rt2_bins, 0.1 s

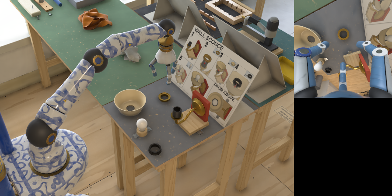R 669 35 157, 0 -1 -100, 62 -78 1, 78, tips 0 -47 146, 41 23 147, -41 23 147. Base. Camera -164 -1002 1266, 42 60 -69, 82 -58 0

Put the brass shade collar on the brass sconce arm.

0 129 129 111 128 128 127 114 128 128 128 128 128 128 128 128 128 128 128 128
